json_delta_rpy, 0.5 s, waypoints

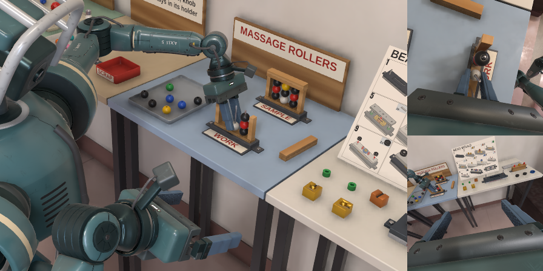R 374 -157 274, 62 66 -42, 73 -68 0, 110. L 430 479 42, 29 -26 -92, -65 -76 1, 22. Base. Camera 385 -776 820, -2 84 -55, 100 5 4

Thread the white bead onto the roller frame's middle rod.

{"right": {"position": {"x": 0.0, "y": -0.1, "z": 0.0}}, "left": {"position": {"x": 0.0, "y": -0.2, "z": -0.1}, "rotation": {"roll": 0.2, "pitch": 0.0, "yaw": 0.1}, "grip": 0.30}}
